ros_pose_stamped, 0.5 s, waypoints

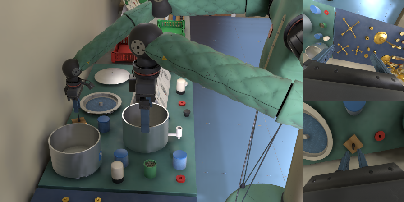R 997 -36 93, -1 0 -100, 0 100 0, 24. L 616 620 501, 0 0 -100, 0 100 0, 110. Base. Camera 550 1469 1058, 5 -85 -52, -100 -6 0
right_pose: {position: {x: 0.9967, y: -0.0361, z: 0.0929}, orientation: {x: 0.001, y: -1.000, z: 0.001, w: 0.004}}
right_gripper: {position: 0.0241}
left_pose: {position: {x: 0.6156, y: 0.6202, z: 0.5009}, orientation: {x: 0.000, y: -1.000, z: 0.000, w: 0.001}}
left_gripper: {position: 0.1100}
base: {forward: 0.0000, left: 0.0000, turn_left: 0.000}

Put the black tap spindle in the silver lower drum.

right_pose: {position: {x: 0.9958, y: -0.0364, z: 0.0492}, orientation: {x: 0.000, y: -1.000, z: 0.000, w: 0.001}}
left_pose: {position: {x: 0.6155, y: 0.6196, z: 0.5013}, orientation: {x: 0.000, y: -1.000, z: 0.000, w: 0.001}}
base: {forward: 0.0000, left: 0.0001, turn_left: 0.000}
